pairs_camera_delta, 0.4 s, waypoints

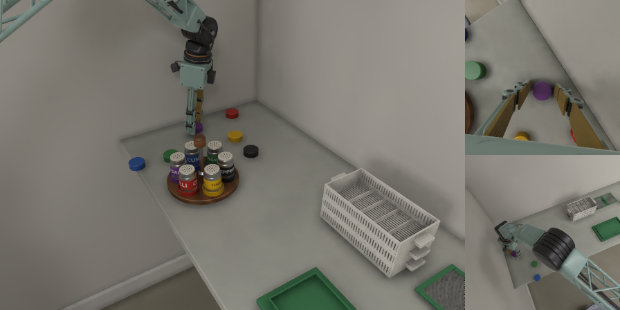R -139 -116 1343, -11 80 59, 20 -56 80, 67. Camera 694, -3 -82 -57

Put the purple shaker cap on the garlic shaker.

position x=+0 y=+0 z=+0 rotation rx=+0.1 ry=+0.1 rz=-0.1 grip=-40
